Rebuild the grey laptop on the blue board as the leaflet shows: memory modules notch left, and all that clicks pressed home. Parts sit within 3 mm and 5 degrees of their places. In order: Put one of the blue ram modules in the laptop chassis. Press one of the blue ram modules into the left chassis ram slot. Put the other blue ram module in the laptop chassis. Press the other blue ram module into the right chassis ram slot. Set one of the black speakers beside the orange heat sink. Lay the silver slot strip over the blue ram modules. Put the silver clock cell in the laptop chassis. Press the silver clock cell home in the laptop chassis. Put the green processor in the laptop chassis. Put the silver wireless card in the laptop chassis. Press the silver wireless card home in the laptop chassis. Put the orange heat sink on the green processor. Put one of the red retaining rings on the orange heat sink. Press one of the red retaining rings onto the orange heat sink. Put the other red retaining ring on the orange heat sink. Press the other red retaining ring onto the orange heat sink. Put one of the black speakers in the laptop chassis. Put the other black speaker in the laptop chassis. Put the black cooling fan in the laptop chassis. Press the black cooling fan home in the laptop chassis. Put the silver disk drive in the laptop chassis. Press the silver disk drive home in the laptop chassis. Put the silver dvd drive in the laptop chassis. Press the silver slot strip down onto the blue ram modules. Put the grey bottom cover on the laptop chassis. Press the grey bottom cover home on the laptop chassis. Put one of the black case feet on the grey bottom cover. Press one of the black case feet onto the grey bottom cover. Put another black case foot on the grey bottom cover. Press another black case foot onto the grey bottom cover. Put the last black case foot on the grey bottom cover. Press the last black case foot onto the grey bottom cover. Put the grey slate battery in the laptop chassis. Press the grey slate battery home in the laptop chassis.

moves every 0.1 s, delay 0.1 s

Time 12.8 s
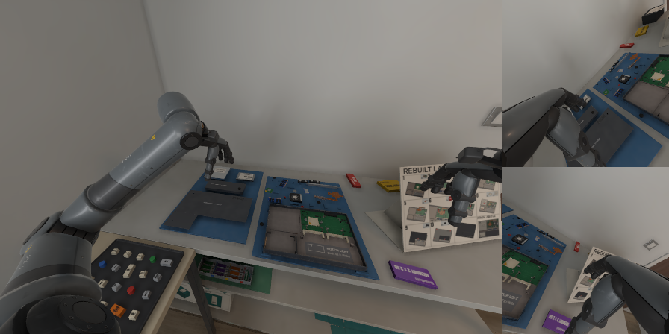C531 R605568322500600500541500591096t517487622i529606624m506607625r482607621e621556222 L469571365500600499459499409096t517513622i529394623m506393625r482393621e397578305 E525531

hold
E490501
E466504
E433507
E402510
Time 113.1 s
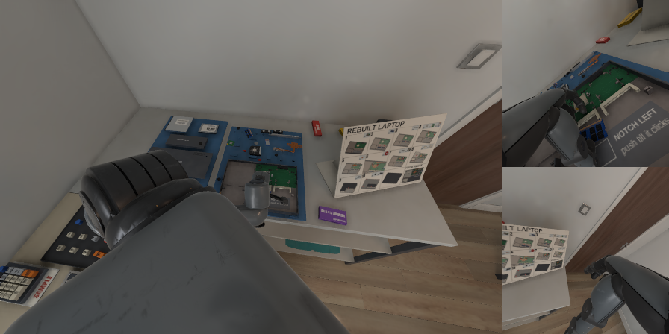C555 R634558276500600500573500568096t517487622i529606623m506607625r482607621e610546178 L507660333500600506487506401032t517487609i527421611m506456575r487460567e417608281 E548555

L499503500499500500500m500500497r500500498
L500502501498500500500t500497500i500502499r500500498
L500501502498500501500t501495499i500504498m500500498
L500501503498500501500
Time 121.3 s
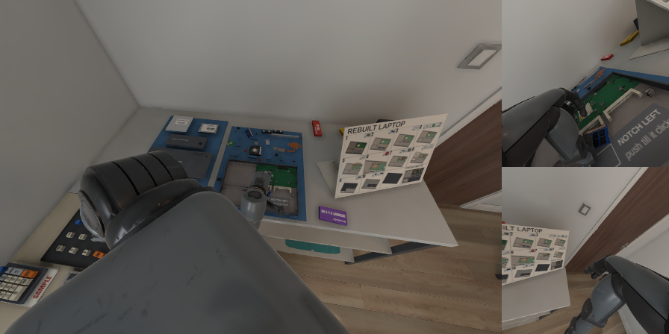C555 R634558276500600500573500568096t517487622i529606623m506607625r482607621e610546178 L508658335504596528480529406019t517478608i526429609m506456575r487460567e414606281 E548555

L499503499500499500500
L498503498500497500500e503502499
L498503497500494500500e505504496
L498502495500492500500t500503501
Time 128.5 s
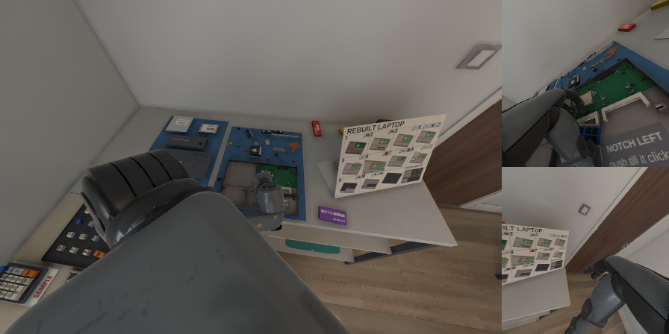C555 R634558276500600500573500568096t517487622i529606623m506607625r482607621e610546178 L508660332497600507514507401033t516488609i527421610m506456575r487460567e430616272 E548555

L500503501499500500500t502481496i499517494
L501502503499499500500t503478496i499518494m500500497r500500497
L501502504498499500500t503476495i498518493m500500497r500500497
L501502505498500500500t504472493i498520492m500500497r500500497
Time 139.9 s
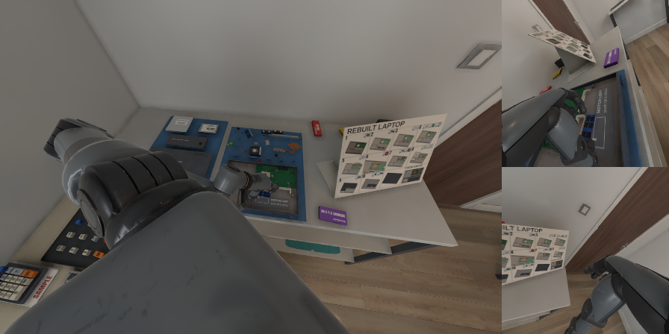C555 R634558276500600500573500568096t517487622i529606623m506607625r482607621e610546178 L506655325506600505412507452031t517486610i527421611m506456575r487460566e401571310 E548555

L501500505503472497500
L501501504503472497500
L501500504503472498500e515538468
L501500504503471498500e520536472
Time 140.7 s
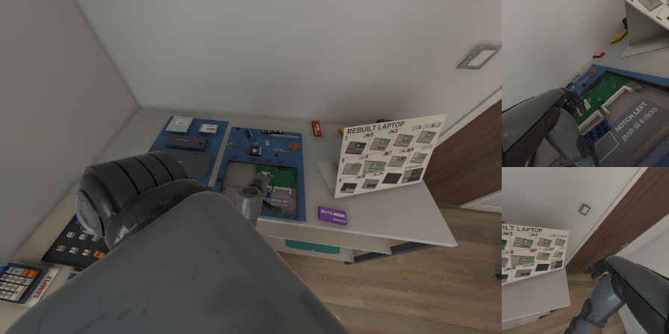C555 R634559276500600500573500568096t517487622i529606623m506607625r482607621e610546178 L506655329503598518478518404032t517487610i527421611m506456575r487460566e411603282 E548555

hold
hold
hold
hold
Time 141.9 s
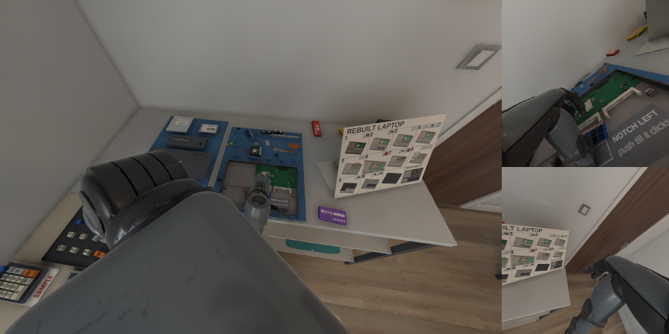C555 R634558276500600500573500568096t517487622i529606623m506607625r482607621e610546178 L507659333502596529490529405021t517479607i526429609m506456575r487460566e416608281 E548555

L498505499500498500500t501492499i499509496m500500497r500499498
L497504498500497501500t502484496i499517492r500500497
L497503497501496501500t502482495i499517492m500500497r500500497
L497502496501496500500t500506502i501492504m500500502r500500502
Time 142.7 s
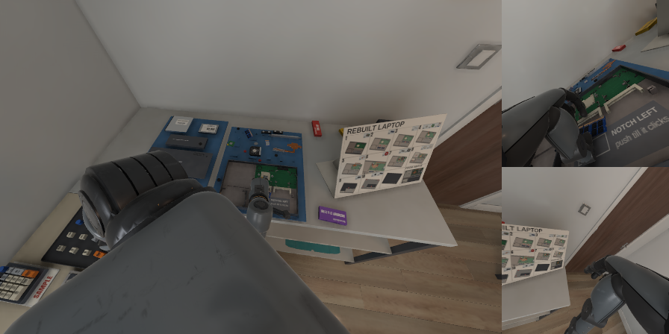C555 R634559276500600500573500568096t517487622i529606623m506607625r482607621e610546178 L505659329499596529498529404019t517478608i526430609m506456575r487460566e418609276 E548555

L499500497t500507501e499500502
L499497499
L499494500t500502500
L500491500t500497499
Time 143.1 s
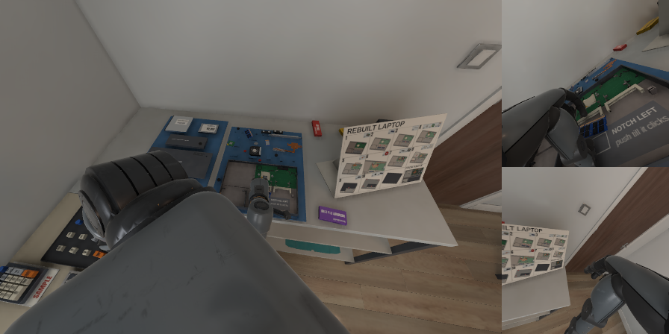C555 R634558276500600500573500568096t517487622i529606623m506607625r482607621e610546178 L505658328499596529499529404026t517485609i526430609m506456575r487460567e417609276 E548555

Lt501494499
L500498499t500494499
hold
hold
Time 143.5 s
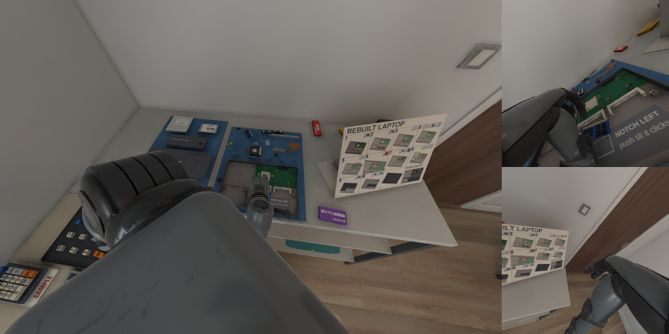C555 R634558276500600500573500568096t517487622i529606623m506607625r482607621e610546178 L505656328499596529499529404020t517479608i526430609m506456575r487460567e417609276 E548555

Lt500499500
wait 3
L503501506500504500500
L506502511500509500500
L505504511500509500500
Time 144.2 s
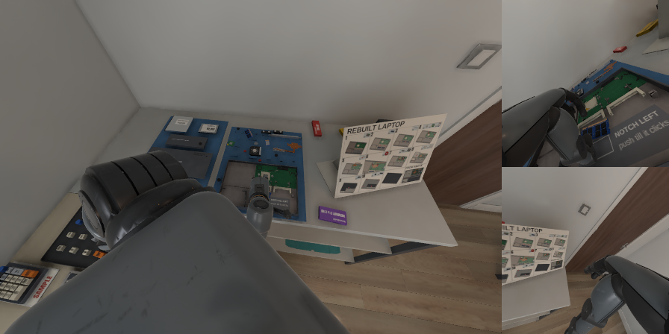C555 R634558276500600500573500568096t517487622i529606623m506607625r482607621e610546178 L506656329499596529497529404019t517478608i526430609m506456575r487460567e417609277 E548555

L503506508500507500500
L502507504
L501506501
L500504499
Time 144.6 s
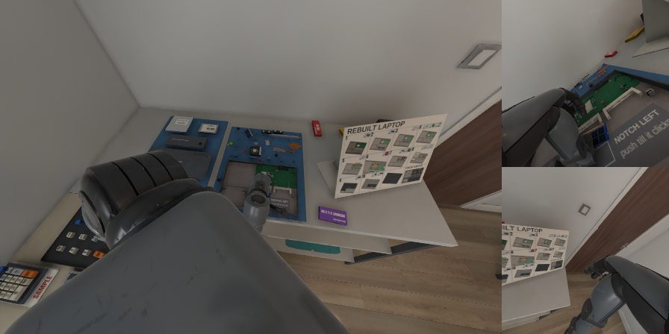C555 R634558276500600500573500568096t517487622i529606623m506607625r482607621e610546178 L507659333502596529487529405019t517478607i526430609m506456575r487460567e415607281 E548555

L499504499500499500500
L499504498500497500500t501501501
L498503496500495500500
L497503494500494500500
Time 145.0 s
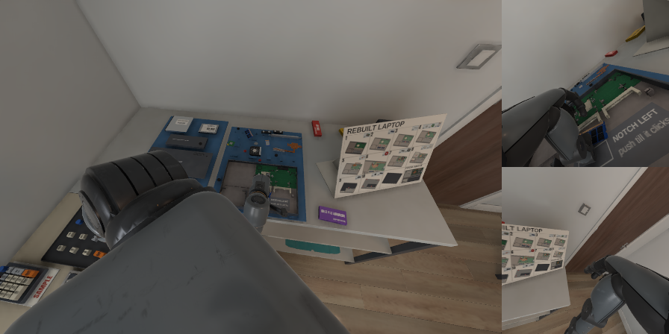C555 R634558276500600500573500568096t517487622i529606623m506607625r482607621e610546178 L507659332502596529489529405017t517476606i526430609m506456575r487460567e416607280 E548555

L496503494500494500500t501503502
L496503494500494500500t500504502
L496502493501493501500t500505503e505504495
L497502494501494501500
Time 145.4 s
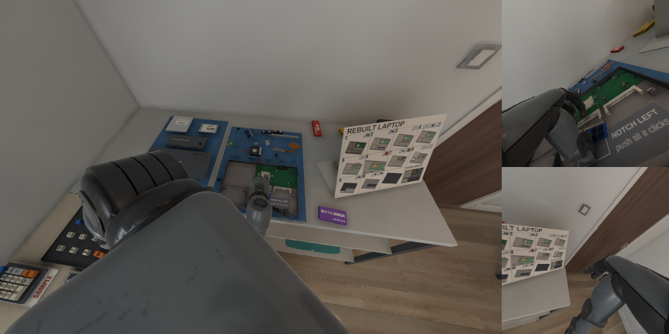C555 R634558276500600500573500568096t517487622i529606623m506607625r482607621e610546178 L506659330500596529497529404016t518475607i526430609m506456575r487460567e417609277 E548555

L498503496500496500500t499506502
L498501497t499506502
L499498498t499507502
L499495499t499506502
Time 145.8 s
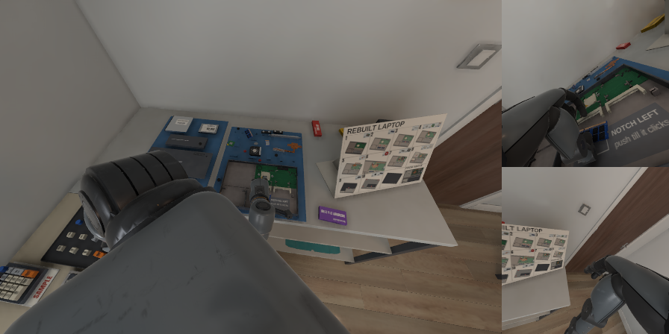C555 R634558276500600500573500568096t517487622i529606623m506607625r482607621e610546178 L505659328498596529503529404018t518477608i526430609m506456575r487460567e419610275 E548555

L499492500t499504501
L500493500t500498499
Lt500496498
hold
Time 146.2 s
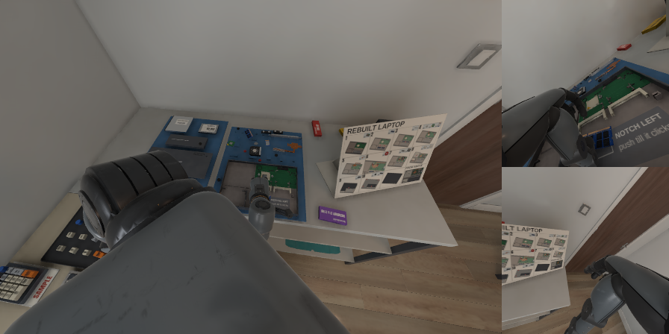C555 R634558276500600500573500568096t517487622i529606623m506607625r482607621e610546178 L505656328498596529503529404023t517482609i526430609m506456575r487460567e419610275 E548555

hold
hold
L499498499499507501500t500496500i499505500
L499497497497515501500
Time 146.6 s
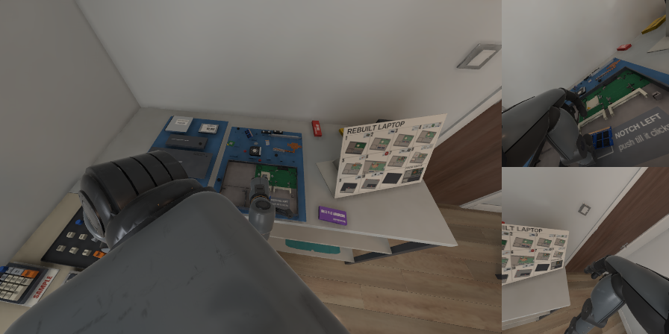C555 R634558276500600500573500568096t517487622i529606623m506607625r482607621e610546178 L505656328498596529501529404019t517478607i526430609m506456575r487460567e419610275 E548555

L499497495496521501500i499505500
L499498494496525501500t500497500i500504500
L499500494495527501500e472466528
L500500494495527501500t500498500e476463532
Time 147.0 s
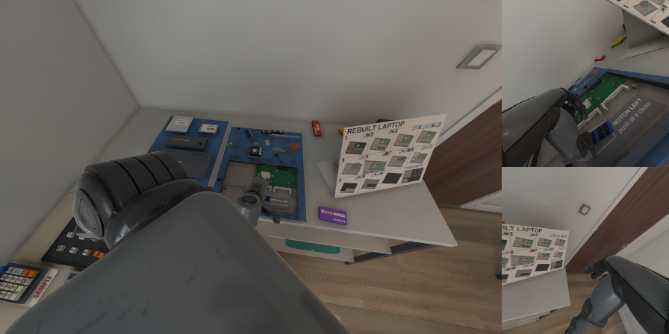C555 R634558276500600500573500568096t517487622i529606623m506607625r482607621e610546178 L505655326505597522469523408012t517474608i526436609m506456575r487460567e408601281 E548555

L500500495495527501500t500497500
L499500495495527502500t500500499i500503499
L500499494496527503500t501494497i500508496m500501498r500500498
L500500494496527504500t500501500i500501500m500501500r500501500
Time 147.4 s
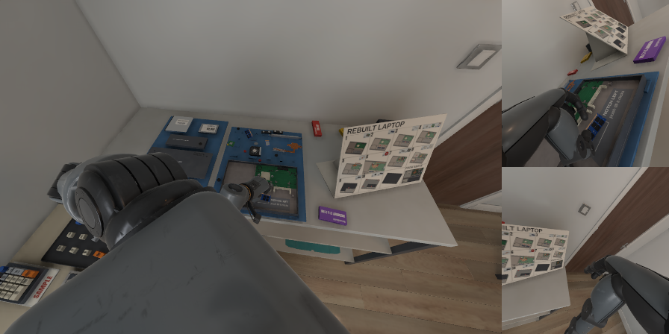C555 R634559276500600500573500568096t517487622i529606623m506607625r482607621e610546178 L505655323509599512433515427008t517472607i525438609m506456575r487460567e400585295 E548555

L501500494496527504500t500499501i500497501e504463539
L501500494497527504500m500500501r500500501e509462540
L501500494497527504500
L500501495497526504500
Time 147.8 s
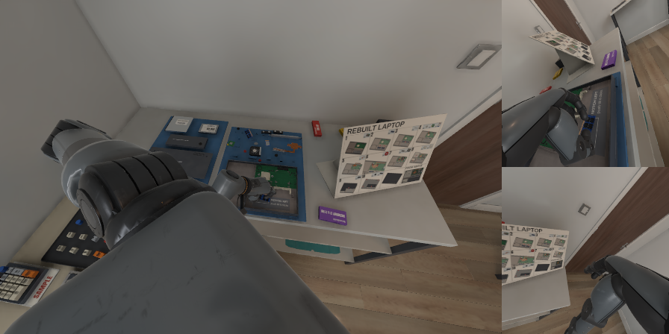C555 R634559276500600500573500568096t517487622i529606623m506607625r482607621e610546178 L505655320506600504408507460007t518470608i525437609m506457575r487460566e401569312 E548555

L500504496498520503500
L500506497498514502500
L500505498499507501500
hold
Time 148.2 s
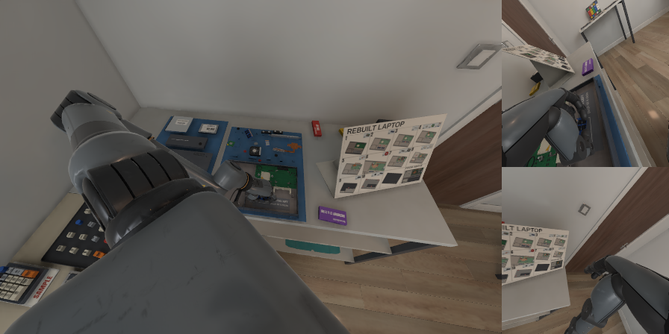C555 R634559276500600500573500568096t517487622i529606623m506607625r482607621e610546178 L505657318502600499401502487007t518470608i525437609m506457575r487460567e407559323 E548555

hold
hold
hold
L500506501
L500511502
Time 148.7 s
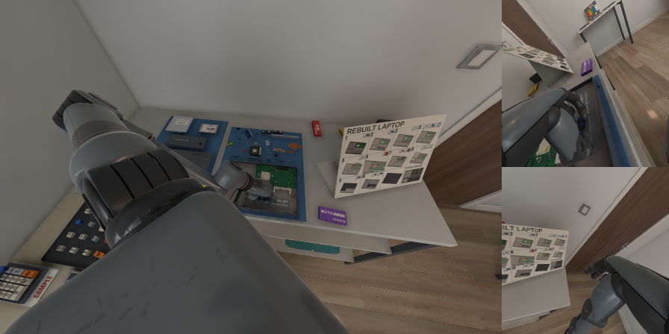C555 R634559276500600500573500568096t517487622i529606623m506607625r482607621e610546178 L505658318502600499401502487007t518470608i525437609m506457575r487460567e408559323 E548555

L500512501500500499500
L500509500
L500505500
hold
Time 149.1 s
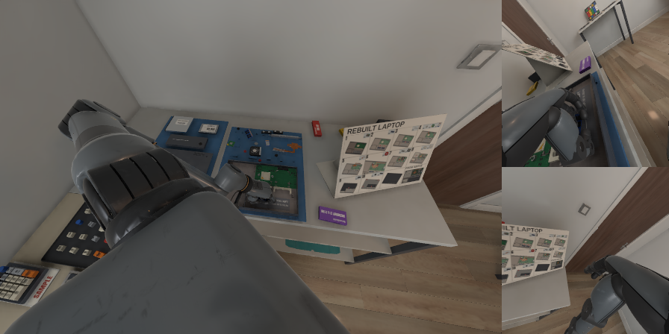C555 R634558276500600500573500568096t517487622i529606623m506607625r482607621e610546178 L506662318503600499401503487006t517469607i525437609m506457575r487460567e408564322 E548555

hold
hold
L500503504t500502502
L501503508
L501502511
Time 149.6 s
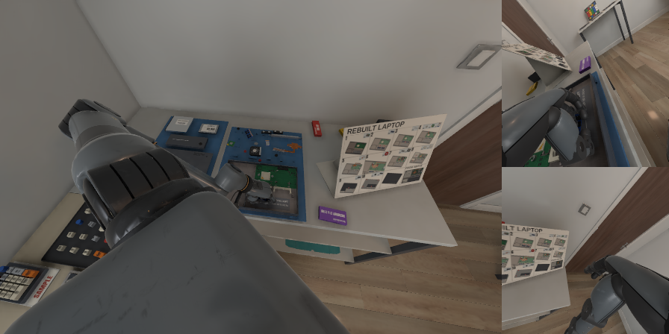C555 R634559276500600500573500568096t517487622i529606623m506607625r482607621e610546178 L506662319503600499401503487006t518469606i525437609m506457575r487460567e408564322 E548555

L500502512t498502502
L500502511t498502502
L500502510
L500502506t498502502
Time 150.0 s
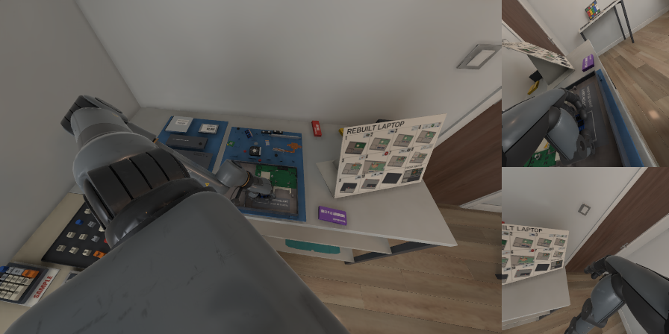C555 R634559276500600500573500568096t517487622i529606623m506607625r482607621e610546178 L506662323503600499401503487007t518470607i525437609m506457575r487460567e409562324 E548555

hold
L499500499t498502502
L499497497
L499494497
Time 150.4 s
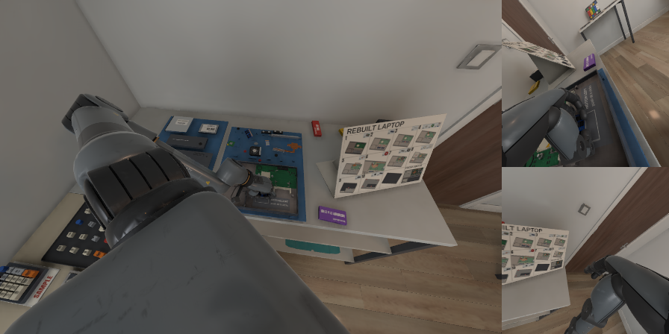C555 R634559276500600500573500568096t517487622i529606623m506607625r482607621e610546178 L506661324503600499401503487007t517470608i525437609m506457575r487460567e409562324 E548555

L500491498
Lt501499499
L500498499
hold
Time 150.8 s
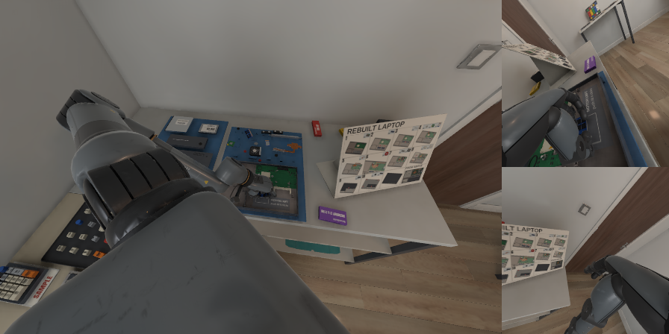C555 R634558276500600500573500568096t517487622i529606623m506607625r482607621e610546178 L506659323503600500401503487009t516472609i525437609m506457575r487460567e409559324 E548555

hold
L500494501501496500500t500503499i500497500
L500489502501490499500t500509500i501491500
L500492503502482498500t500513500i501486500
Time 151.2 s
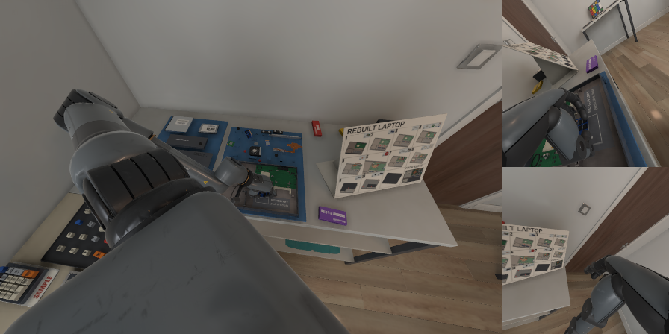C555 R634559276500600500573500568096t517487622i529606623m506607625r482607621e610546177 L506657323503600500402503482010t517472608i526436609m506457575r487460567e408559323 E548555

L500497503503475498500t500514503i501487502e484526475
L500500505503472498500t500509502
L500500505503472497500t500504501
L501500505503472497500
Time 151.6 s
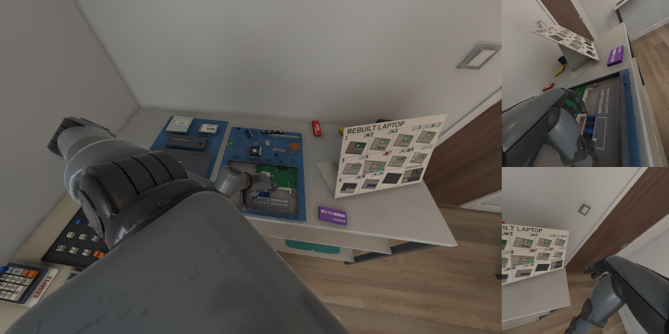C555 R634558276500600500573500568096t517487622i529606623m506607625r482607621e610546178 L506655325505600506415507448031t517486610i527422611m506457575r487460567e403568314 E548555

L501500504503472497500e501540468
L501500504503471498500e507540471
L501500505504471498500e512540471
L501500505504472498500e517539471
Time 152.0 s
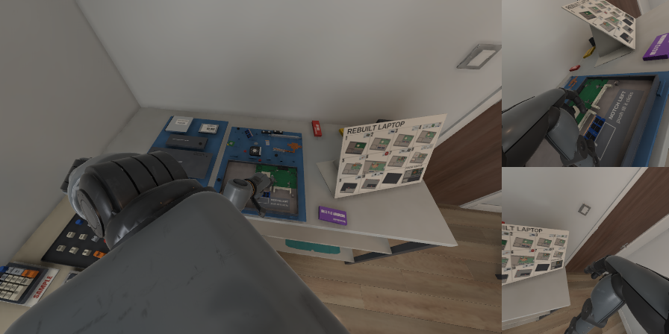C555 R634558276500600500573500568096t517487622i529606623m506607625r482607621e610546178 L506655328505599513446513417031t517486610i527421611m506457575r487460567e402586300 E548555

L501501504503473498500e520536474
L501502503502477498500
L501502503502482498500
L501501502501490499500
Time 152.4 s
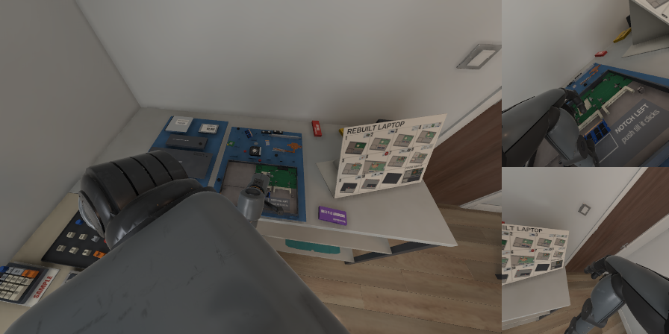C555 R634559276500600500573500568096t517487622i529606623m506607625r482607621e610546178 L506656329503598518481519404031t517486610i527421611m506457575r487460567e410601288 E548555

hold
hold
hold
hold
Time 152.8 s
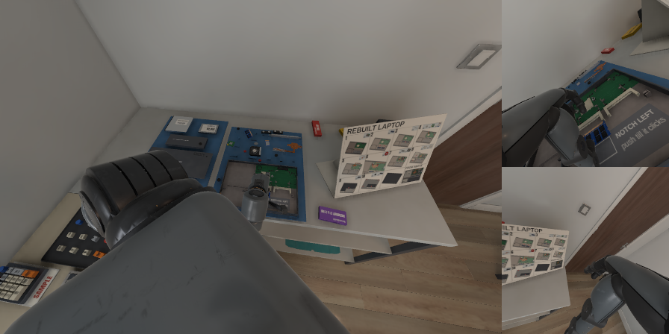C555 R634558276500600500573500568096t517487622i529606623m506607625r482607621e610546178 L506656330502598519487519403031t517486610i527421611m506457575r487460567e413604286 E548555

hold
L501505500500500501500
L501511499
L501511499
L500509500
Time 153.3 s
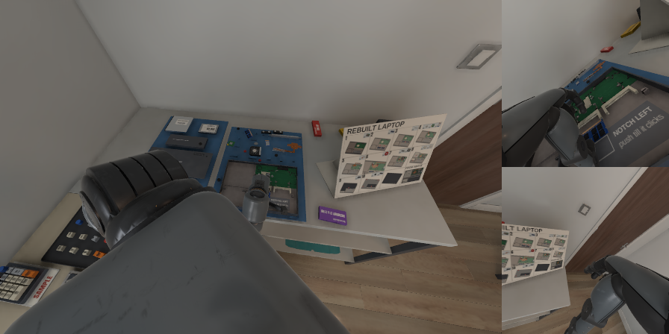C555 R634559276500600500573500568096t517487622i529606623m506607625r482607621e610546178 L507658330501598519486519403031t517486610i527421611m506457575r487460567e414605286 E548555

hold
hold
L500504501t501501501
Lt501502501
hold
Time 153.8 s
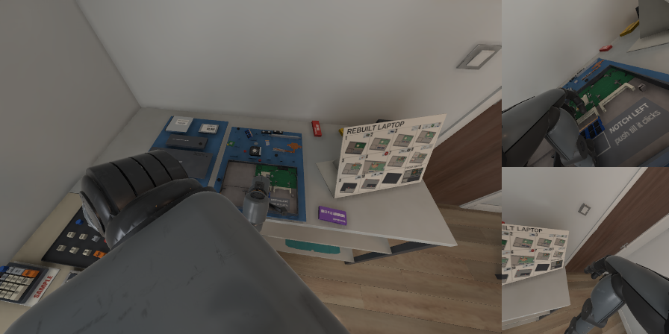C555 R634559276500600500573500568096t517487622i529606623m506607625r482607621e610546178 L507660330501598519486519403031t517486609i527421611m506457575r487460567e414605286 E548555

hold
L500502503t501502502
L501501506502500500500
L501502508
L501503508
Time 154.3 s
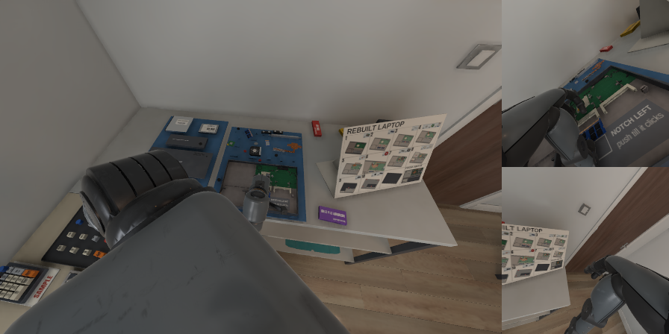C555 R634559276500600500573500568096t517487622i529606623m506607625r482607621e610546178 L507659331502598520486520403032t517487609i527421611m506457575r487460567e414605286 E548555

L500504506497500501500
L500505504492500502500
L500505503491500502500e502500507
L500505502492500501500t500499501
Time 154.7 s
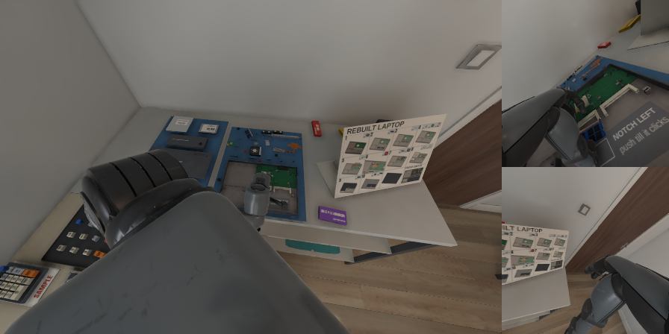C555 R634558276500600500573500568096t517487622i529606623m506607625r482607621e610546178 L507660332500599512486512402032t518487610i527421611m506457575r487460567e415606288 E548555

L499506501495500501500t500495500i500504499m500500499r500500499
L499506500m500500498r500500498
L499505501499500501500m500500497
L500504503498500501500r500500498
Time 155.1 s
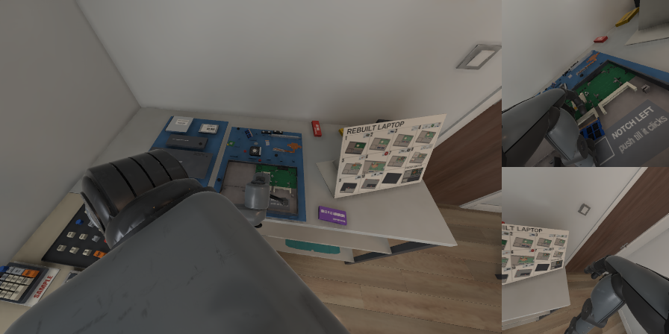C555 R634559276500600500573500568096t517487622i529606623m506607625r482607621e610546178 L507661332500600505486505401029t518485609i527424610m506456574r487460565e416606289 E548555

L500503504498500501500
L500503504498500500500
L500503505t500496500
L500503505
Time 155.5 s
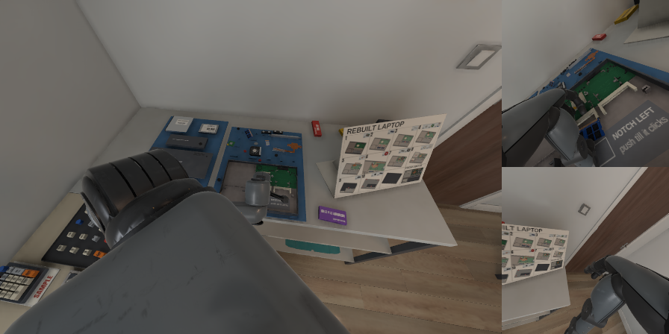C555 R634559276500600500573500568096t517487622i529606623m506607625r482607621e610546178 L507661332499600501485501401029t517486609i527425610m506456572r487460564e416606290 E548555

L500503505
L500503506
hold
L500503506
L500503506500499501500
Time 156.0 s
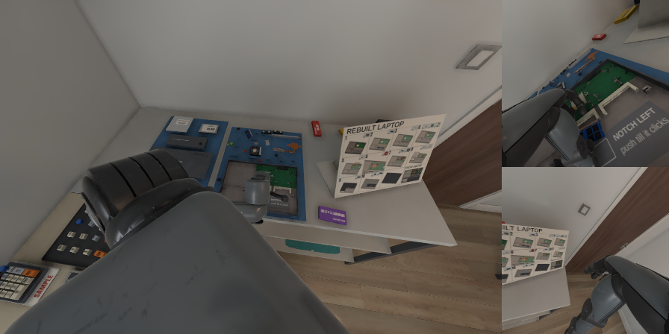C555 R634558276500600500573500568096t517487622i529606623m506607625r482607621e610546178 L507661333499600501485501401030t517487609i526425610m506456572r487460564e416606290 E548555

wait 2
L500503506501500500500
hold
L500503506500500500500
hold
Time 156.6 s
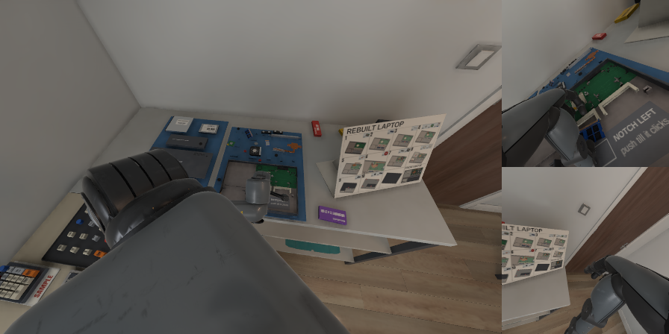C555 R634558276500600500573500568096t517487622i529606623m506607625r482607621e610546179 L507661333499600501486500401030t517487609i526426610m506456572r487460564e416606291 E548555

hold
L500503505500500501500
L500503505499500501500
L500502505498499500500
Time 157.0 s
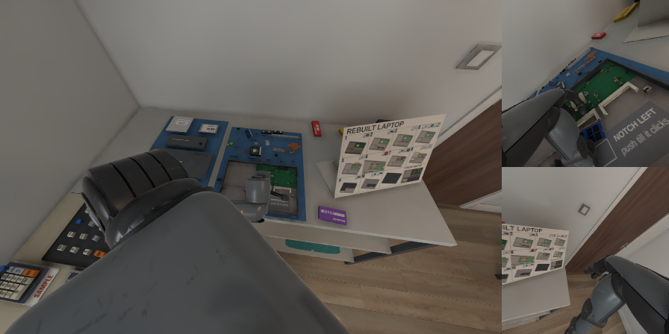C555 R634558276500600500573500568096t517487622i529606623m506607625r482607621e610546178 L507661333498600499485499401030t517487610i526426609m506456572r487460564e416606291 E548555

L500502505498499500500
L500502505500500500500
L500503505502500500500
L500503504504500500500
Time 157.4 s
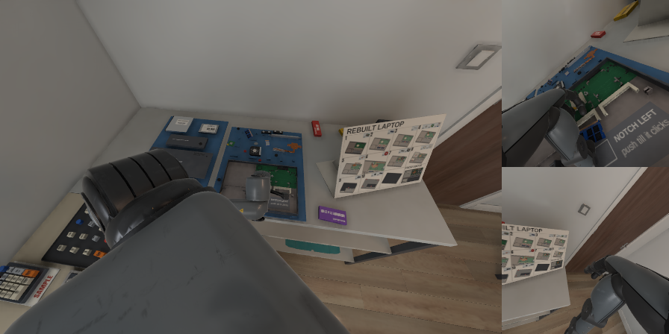C555 R634558276500600500573500568096t517487622i529606623m506607625r482607621e610546178 L507661333499600498486498401030t517487610i526426609m506456572r487460564e417606291 E548555

L500503504505500500500
L500504505
L500504505500500500500
hold
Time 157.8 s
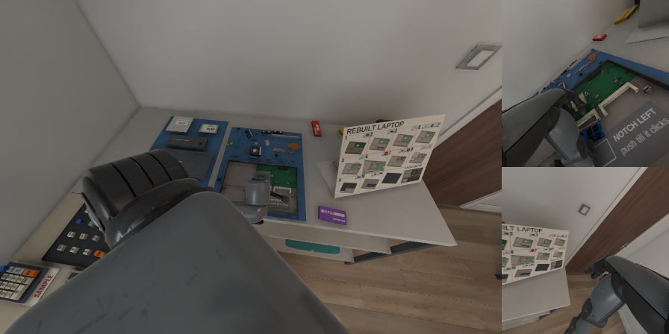C555 R634558276500600500573500568096t517487622i529606623m506607625r482607621e610546179 L508661333499600502486502401030t517487609i526425610m506456572r487460564e416606290 E548555

hold
hold
L499501501502499500500t501496500
L499498498503499500500t501498500i500497501m500500501r500500501
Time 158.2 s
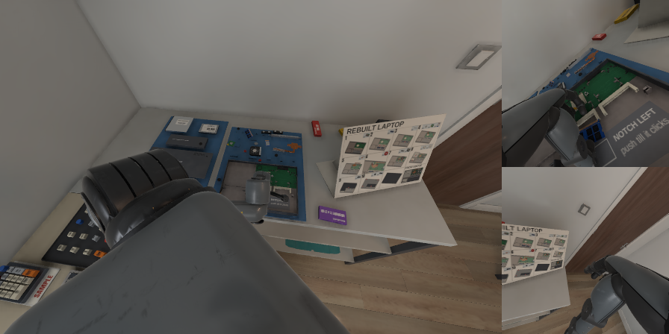C555 R634558276500600500573500568096t517487622i529606623m506607625r482607621e610546178 L507661333499600501486501401030t517487609i526425610m506456572r487460564e416606290 E548555

L499498498t500501501i500495502m500500503r500500503
Li500495502
hold
Lt500501501
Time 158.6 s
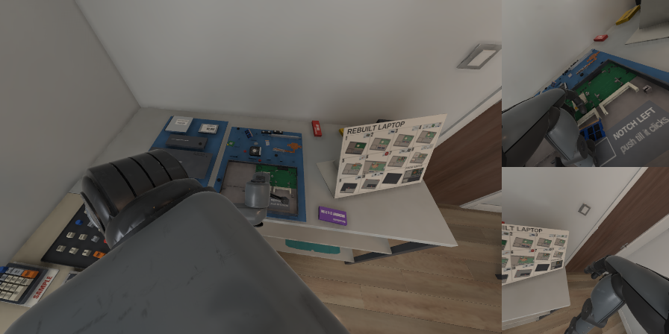C555 R634559276500600500573500568096t517487622i529606623m506607625r482607621e610546178 L507660332499600503486503401032t517487610i527421612m506457574r487460566e416606288 E548555

Lt500501501i500499501
L501500499501495500500t500501501
L503500498501490500500
L504500497500488500500
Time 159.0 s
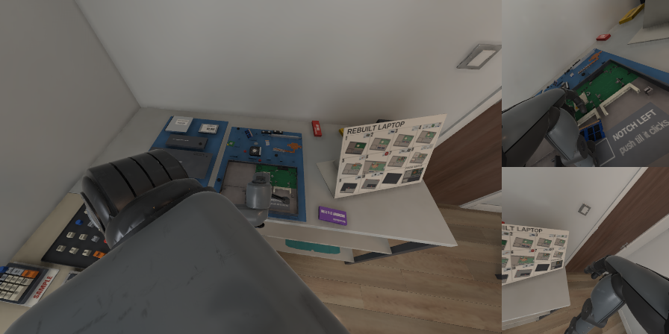C555 R634558276500600500573500568096t517487622i529606623m506607625r482607621e610546178 L507660331499600504492504400034t517488611i527419613m506456575r487460567e417607287 E548555

L503500497501487500500e516512494
L503500498501487500500
L502500499501489500500t501499499i500501499
L501502500t501497500i500503500m500500499r500500499
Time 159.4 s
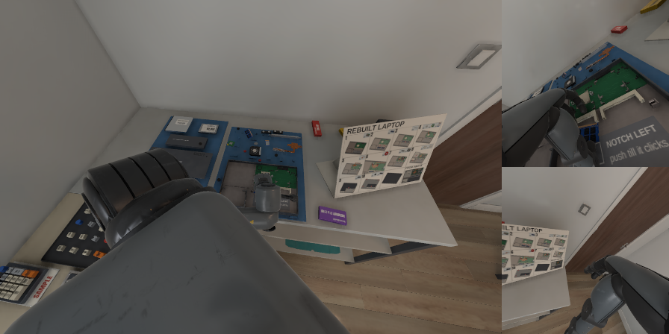C555 R634558276500600500573500568096t517487622i529606623m506607625r482607621e610546178 L509660330498600505511505401034t517488611i527419613m506456575r487460567e423612284 E548555

L501503501500498500500t501493499i500507499m500500497r500500497
L501503502t500491499i499509498
L501504503499500500500t500493499i499506498m500500497r500500497
L501504504t501494500i500503499m500500497r500500497
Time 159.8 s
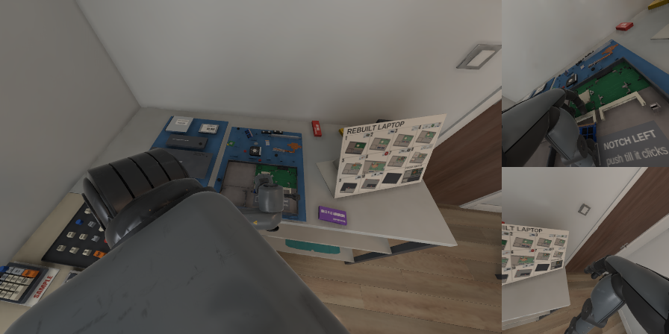C555 R634558276500600500573500568096t517487622i529606623m506607625r482607621e610546178 L509661331498600505514505401029t517485610i527424612m506456572r487460564e426614284 E548555

L500503504498500500500t501494500m500500497r500500497
L500503505t502494500m500500497r500500497
L501503505t502493500m500500497
L501502504499500500500r500499498
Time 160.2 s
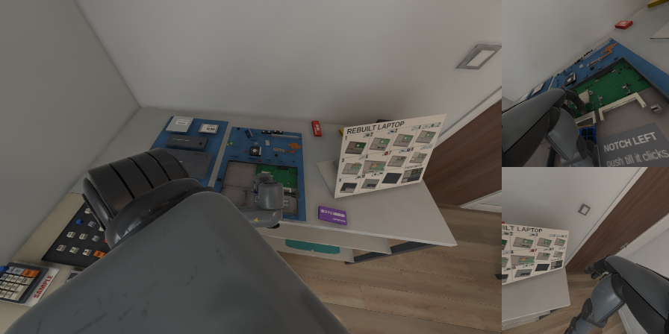C555 R634558276500600500573500568096t517487622i529606623m506607625r482607621e610546178 L510661332499600502514503401030t516487610i526425611m506456569r487460561e426614284 E548555

Lm500499498
Lt503492499
L500503503501500501500t503495500i500498501
Lm500500501r500500501
